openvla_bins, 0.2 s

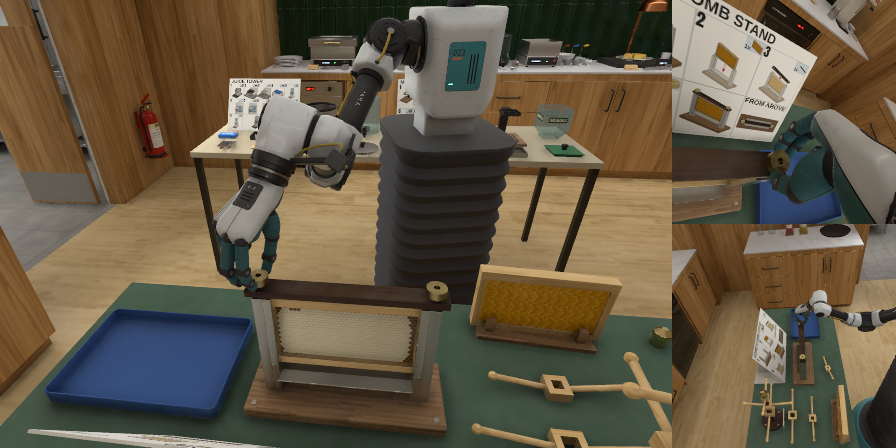R -116 74 569, 1 86 51, -57 42 -70, 21, tips 14 30 124, 24 67 126, 6 65 125, -10 40 62, -21 40 56. Base. Camera 599, -2 -86 -50

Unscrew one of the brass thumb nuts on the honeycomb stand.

128 129 128 126 53 83 17 129 130 127 128 126 128 128 127 128 128 128 127 128 127 127 128 128 128
